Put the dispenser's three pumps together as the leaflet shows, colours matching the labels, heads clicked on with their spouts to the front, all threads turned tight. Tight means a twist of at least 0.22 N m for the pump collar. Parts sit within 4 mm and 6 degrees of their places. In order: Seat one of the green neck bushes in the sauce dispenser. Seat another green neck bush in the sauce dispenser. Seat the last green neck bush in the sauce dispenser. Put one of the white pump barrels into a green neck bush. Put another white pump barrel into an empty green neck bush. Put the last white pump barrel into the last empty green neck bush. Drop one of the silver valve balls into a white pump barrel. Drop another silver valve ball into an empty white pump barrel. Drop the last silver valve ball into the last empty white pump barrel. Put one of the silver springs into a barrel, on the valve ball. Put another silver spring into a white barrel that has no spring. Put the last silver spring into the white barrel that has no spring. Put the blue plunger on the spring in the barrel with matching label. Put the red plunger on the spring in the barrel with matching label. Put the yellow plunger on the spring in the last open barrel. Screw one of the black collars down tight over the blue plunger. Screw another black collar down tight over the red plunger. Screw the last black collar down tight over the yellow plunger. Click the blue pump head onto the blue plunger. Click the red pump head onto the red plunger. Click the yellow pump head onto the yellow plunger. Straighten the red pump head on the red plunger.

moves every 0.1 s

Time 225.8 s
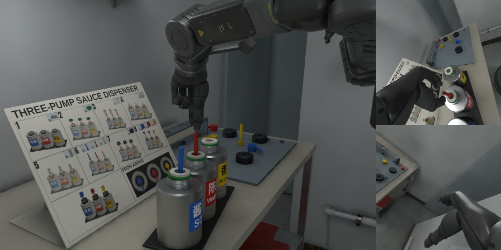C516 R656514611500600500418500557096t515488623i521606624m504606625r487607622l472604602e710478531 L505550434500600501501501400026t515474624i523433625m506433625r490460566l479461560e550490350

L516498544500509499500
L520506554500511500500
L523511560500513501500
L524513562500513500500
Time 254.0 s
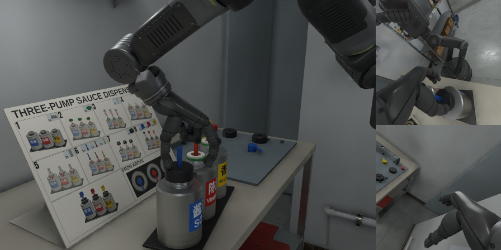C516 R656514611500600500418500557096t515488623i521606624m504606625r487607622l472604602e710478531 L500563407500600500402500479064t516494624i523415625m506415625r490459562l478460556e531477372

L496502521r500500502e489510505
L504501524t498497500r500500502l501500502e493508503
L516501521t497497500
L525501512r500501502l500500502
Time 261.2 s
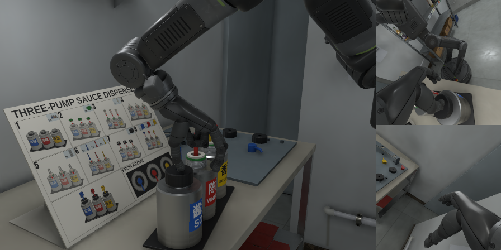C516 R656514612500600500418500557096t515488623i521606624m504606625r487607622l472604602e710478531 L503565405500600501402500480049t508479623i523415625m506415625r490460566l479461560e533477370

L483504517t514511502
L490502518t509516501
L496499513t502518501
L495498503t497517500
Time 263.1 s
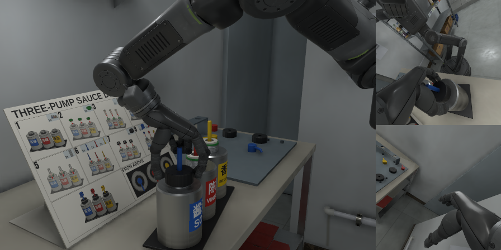C516 R656514611500600500418500557096t515488623i521606624m504606625r487607622l472604602e710478531 L495569408500600500402500479062t515492624i523415625m506415625r490460566l479461560e526483373

L507487495
L512485490
L514489495
L513496503
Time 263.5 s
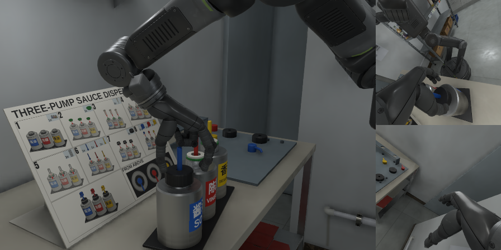C516 R656514611500600500418500557096t515488623i521606624m504606625r487607622l472604602e710478531 L499564405500600500402500479062t515492624i523415625m506415625r490460566l479461560e531479371

L507502507
L501503507
L496503513
L495503520
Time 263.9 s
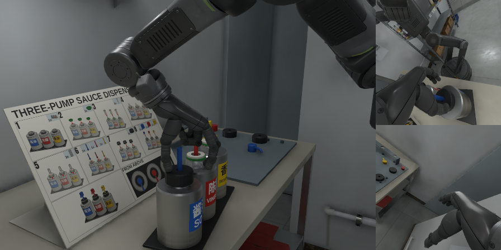C516 R656514611500600500418500557096t515488623i521606624m504606625r487607622l472604602e710478531 L500565408499600500402499479062t517492624i523415625m506415625r490460566l479461560e530479372

L503503523
L513503522t496499500
L522503514t495498500
L526502504t495494500
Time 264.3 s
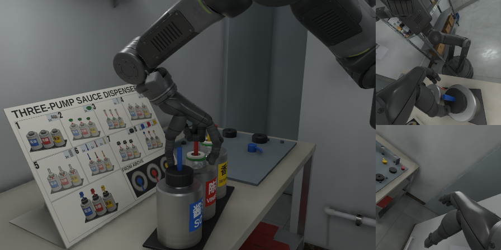C516 R656514611500600500418500557096t515488623i521606624m504606625r487607622l472604602e710478531 L503565416498600499402498479068t517498624i523415625m506415625r490460566l479461560e529479373

L526502492t496491500
L521502483t498490500
L512502477t501489501
L501502474t504489501
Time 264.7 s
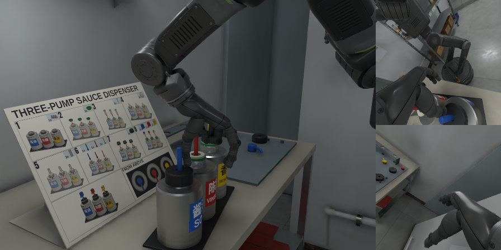C516 R656514611500600500418500557096t515488623i521606624m504606625r487607622l472604602e710478531 L511565411498600500402498479064t508494623i523415625m506415625r490460566l479461560e535474370

L490502477t507491501e501505495
L482502483t512494501
L484499490t513498501
L487497496t513504501
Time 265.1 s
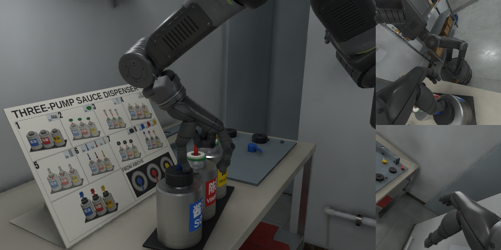C516 R656514612500600500418500557096t515488623i521606624m504606625r487607622l472604602e710478531 L506565404499600500402499480053t513483624i523415625m506415625r490460566l479461560e535476369

L478497506t508505501
L467498514t500506500
L474505513t496505500
L489511507t495504500
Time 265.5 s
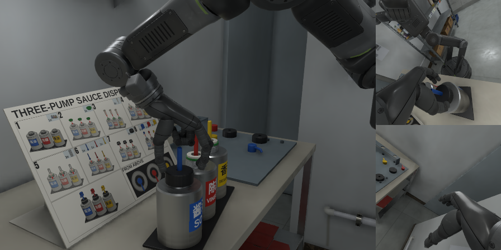C516 R656514611500600500418500557096t515488623i521606624m504606625r487607622l472604602e710478531 L495565407500600500402500479060t518490625i523415625m506415625r490460566l479461560e528481373

L499512501
L502509499
hold
hold
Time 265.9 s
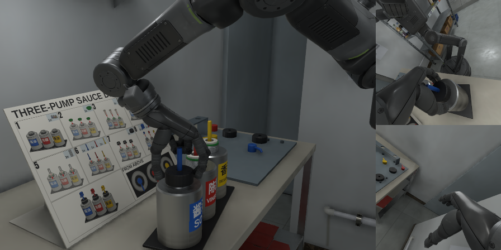C516 R656514611500600500418500557096t515488623i521606624m504606625r487607622l472604602e710478531 L495569408500600500402500479062t515492625i523415625m506415625r490460566l479461560e526483373

L501499501
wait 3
L501499501500499500500t500498500i500502500m500501500
L500499501500496500500t500493500i500505501m500504500r500500499l500499499
L500499501500488500500t500498500i500502500m500501500r499500500l500499500
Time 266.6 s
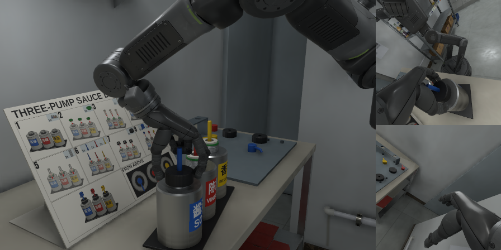C516 R656514611500600500418500557096t515488623i521606624m504606625r487607622l472604602e710478531 L495570408500600500403500477058t515490625i523417625m506416625r490460566l479461559e526483373

L501499500500478500500t500501500i500499500
L501499500500464501500r500500501l500500501
L501499500500453501500m500499500e522488483
L502498500501447501500
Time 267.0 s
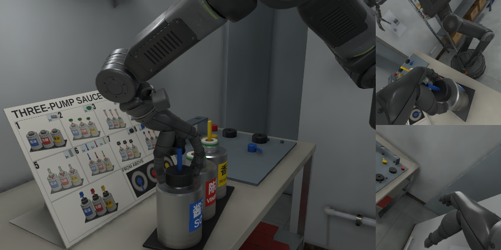C516 R656514611500600500418500557096t515488623i521606624m504606625r487607622l472604602e710478531 L495570408499600500423499436059t515490625i523416625m506416625r490460566l479461560e531479370

L502498500501445500500
L502498500501445500500
L501499501500449500500
L501499501500467501500
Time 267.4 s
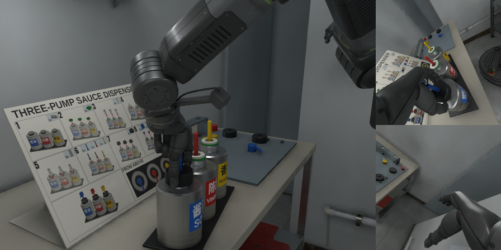C516 R656514611500600500418500557096t515488623i521606624m504606625r487607622l472604602e710478531 L495570408500600500488500401059t515490625i523416625m506416625r490460566l479461560e543472364

hold
hold
L500499501
hold
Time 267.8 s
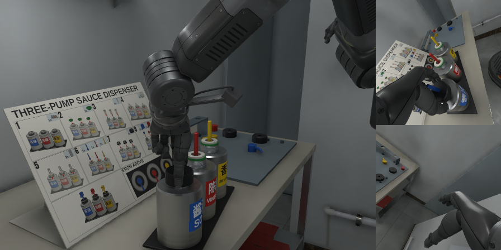C516 R656514611500600500418500557096t515488623i521606624m504606625r487607622l472604602e710478531 L495570408499600500500500400059t515490625i523416625m506416625r490460566l479461560e545470363

Lt500496500i500505500m500505500
hold
L501499501500502500500t500495500i500505500m500505500
L500499501500504500500t500496500i501500500m500505500
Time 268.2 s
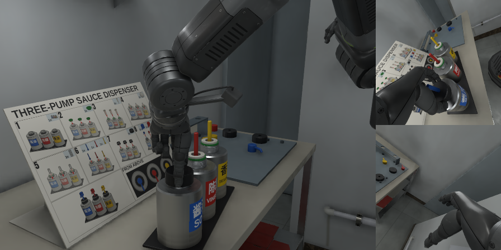C516 R656514611500600500418500557096t515488623i521606624m504606625r487607622l472604602e710478531 L495570408499600500499500400052t515487625i523420625m506420625r490460566l479461560e545470363

L500499500500510500500t500499500i500501500m500501500
L500499500500519500500t500494500i500503500m500502500r500500499l500500499
L501500500500529500500t500489499i499507500m500505499r500500497l500500497e484513503
L501500500500537500500t500486498i499508499m500507498l501500497
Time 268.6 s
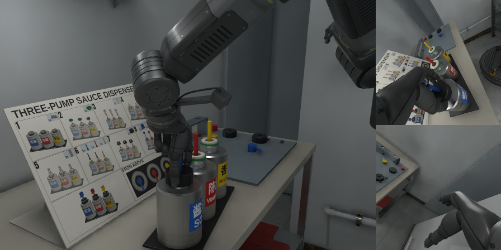C516 R656514611500600500418500557096t515488623i521606624m504606625r487607622l472604602e710478531 L495570408499600500474500403050t516486625i524420625m506421625r490460565l479461559e541473364

L501500501499540500500r500500497
L501500501499542499500t498486498i500509499m501508499r500500497l501499498
L501500500499542499500m501508499r500500497l500500498
L501500500499542500500r500500497l500500498
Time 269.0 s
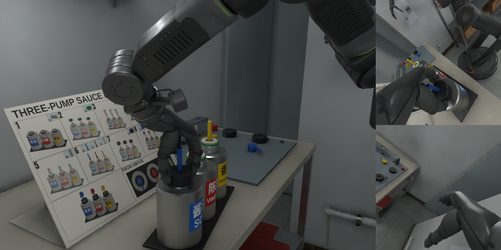C516 R656514611500600500418500557096t515488623i521606624m504606625r487607622l472604602e710478531 L495570408500600500426500433049t517485625i524421625m506422625r490460562l479460556e532479369

L500500500499533500500r500500497l500500498
L500500499500518500500e492508504
Lt497486497r500499497l500499498
hold
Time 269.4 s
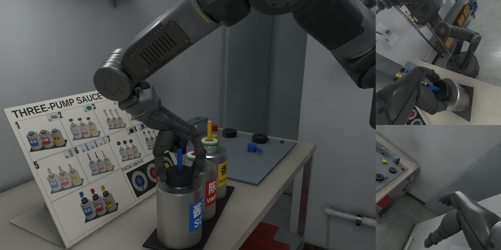C516 R656514612500600500418500557096t515488623i521606624m504606625r487607622l472604602e710478531 L495570408500600501409500459049t517485625i524421625m506422625r490460559l479460553e528482371

hold
L500499500499498500500t498489499i499506500m500506499l500500499
L500498500499496501500t500496500i500502500m500502500l501500500
L500498500500488501500t501500500i500499500m500499500r500500501l500500501
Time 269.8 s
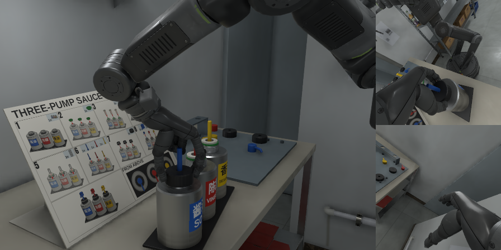C516 R656514611500600500418500557096t515488623i521606624m504606625r487607622l472604602e710478531 L495570408500600500410500457050t515485624i524420626m506421626r491459557l479459552e528482371

L500499500500478501500t501501500i500499500m500499500l500500501
L501499500500466500500t501502500i500498500m500499500
L501499500500457501500t501503500i500498500m500498500
L501498500501453501500t501505500i500496500m500496500
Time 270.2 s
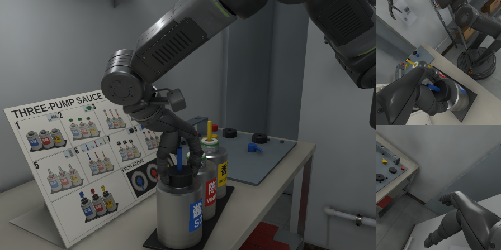C516 R656514611500600500418500557096t515488623i521606624m504606625r487607622l472604602e710478531 L495570408500600500436500423054t516488624i524418626m506418626r491459558l478459553e534478368

L501498501501451501500t501504500i500498500e529485484
L502498501501451500500t500502500r500501502l500500501
L502499501500455500500i499500500
L501499500500471500500t499500500l500500502
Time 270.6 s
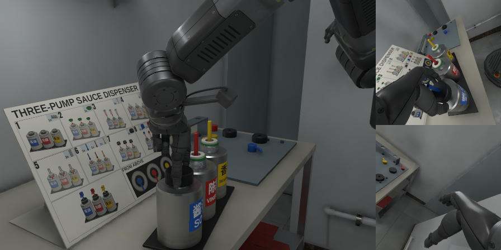C516 R656514611500600500418500557096t515488623i521606624m504606625r487607622l472604602e710478531 L495570408500600500498500400060t516491624i524416626m506415626r491460560l478459554e545471363

L500499500500488501500r500500502l501502503
Lr499499505l501502503
Ll500501504
hold
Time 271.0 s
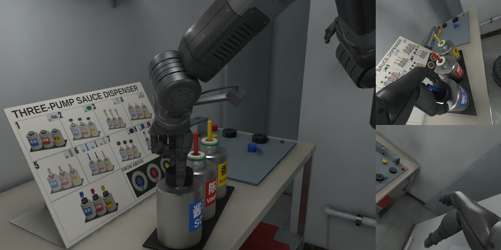C516 R656514611500600500418500557096t515488623i521606624m504606625r487607622l472604602e710478531 L495570408499600500509500400061t515491624i523416626m506415626r490460564l479461557e547470363

L501499501t500495500i500504500m500505500r500500502l500500502
L501499501500501500500
L501499502500502500500t500495500i500505500m500505500
L500499501500504500500t500496500i500505500m500506500
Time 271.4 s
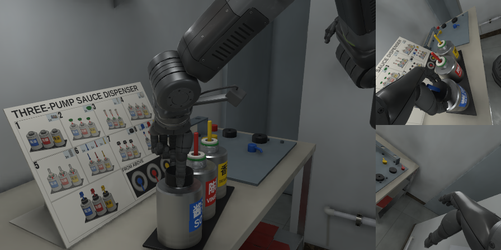C516 R656514611500600500418500557096t515488623i521606624m504606625r487607622l472604602e710478531 L495570408499600500507500400053t516487624i523419626m506419626r490460566l478461559e547470363

L500499501500510500500t499501500i500505500m500501500
L500499500500519500500t499498500i500501500m500502499
L500499500499530500500t499492499i500503499m500504498r500500499l501500499
L501500500499539500500t500485498i500505499m500506498r500500497l501500497
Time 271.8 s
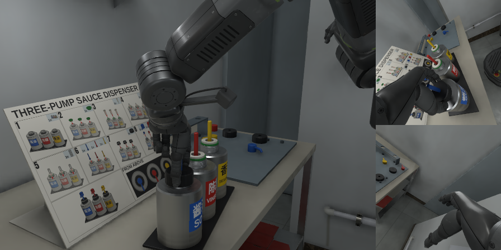C516 R656514611500600500418500557096t515488623i521606624m504606625r487607622l472604602e710478531 L495570408499600500482500402051t516487624i524420626m506421625r490460566l479461559e543472364

L501500500499544500500t500485498i500507499m500506499e475518509
L501500500500546499500t500485498i500509499m500507499r500500497l501500497
L501499500500546499500t496486498r500500497l501499497
L501500500499547500500t492487498m502508498
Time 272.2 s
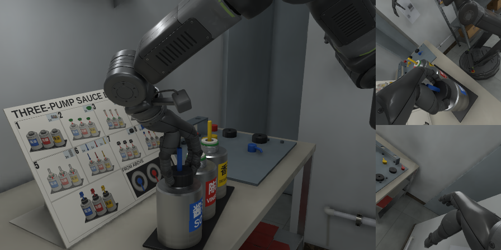C516 R656514611500600500418500557096t515488623i521606624m504606625r487607622l472604602e710478531 L495570408500600501428500430048t523484624i524421625m505422625r490460562l479461555e533479368

L499500501499537500500t488488498r500500497l500500498
L498499502500520500500t484489498m502509498r500499497l500500498
hold
hold
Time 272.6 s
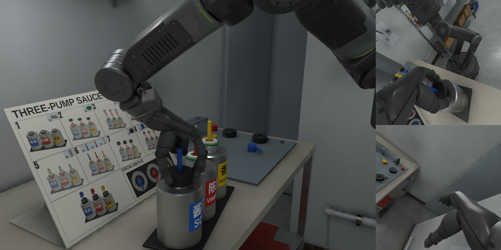C516 R656514611500600501418500557096t515488623i521606624m504606625r487607622l472604602e710478531 L496570407500600500410500457044t526481624i524423625m505421625r490459558l479460553e529482371

Lt489493499i500504500m501508499r500500499l500499499
Lt496498500i500501500m501503500l500499500
Lt500501500i500499500m500499500r500500501l500500501
Lt499502500i500499500r500500501l500501501
Lt498502500i500499500m500498500
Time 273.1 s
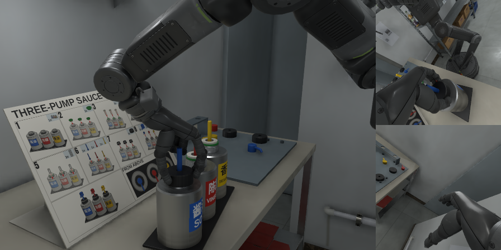C516 R656514611500600501418500557096t515488623i521606624m504606625r487607622l472604602e710478531 L495570407500600500409500458047t528482624i525421625m505419626r490459558l479460553e528482372

Lt498502500i499499500m500498500
Lt497507501i499495500m500495500r500500501l501500501
Lt493509501i499493500m500494500r500501503l501501502
Lt492507501i499493500m501497500r500502503l501501503
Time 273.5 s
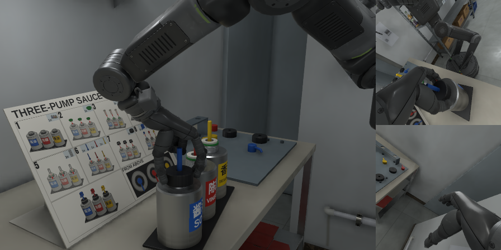C516 R656514611500600500418500557096t515488623i521606624m504606625r487607622l472604602e710478531 L495570408500600500409500458059t524489625i524416625m505414626r490459560l479461554e528482372

Lt492504500i500497500r500502503l500500502
Li500501500r500500502l500500502
Lt497501500r500500502l500500502
Lt498500500i500501500
Lr500500502l500500502
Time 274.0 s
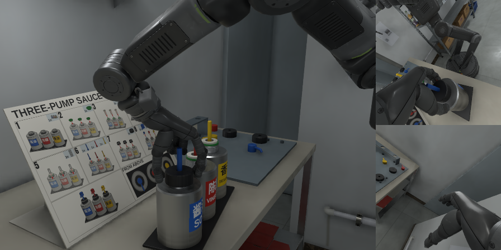C516 R656514611500600500418500557096t515488623i521606624m504606625r487607622l472604602e710478531 L495570408500600500409500458064t515493625i524414625m506413626r491461565l479461558e528482372

hold
hold
L501485501t500503500i500497500m500497500r499499501l500500501
L501470501
L501458501
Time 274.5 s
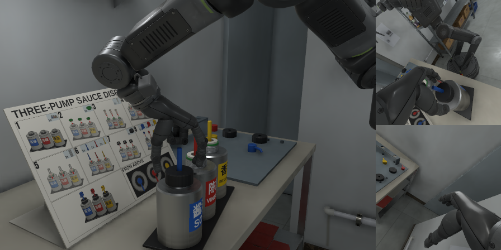C516 R656514611500600500418500557096t515488623i521606624m504606625r487607622l472604602e710478531 L495563408500600500409500458069t515495625i524411625m506411626r490460566l478461559e530479371

L501453502501499499500e513487495
L500457508505497497500
L500465515509494494500
L499475522512491492500
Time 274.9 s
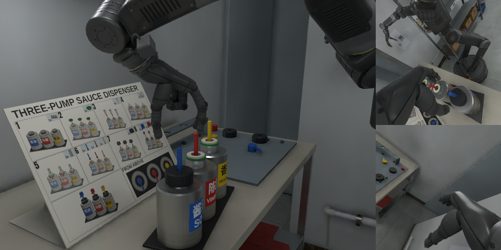C516 R656514611500600500418500557096t515488623i521606624m504606625r487607622l472604602e710478531 L495547412505599509412508453070t515496625i524411625m506411626r490460566l478461560e534476370

L498481525513490491500
L499486526514490491500
L499487526515489492500
L500489527516489493500
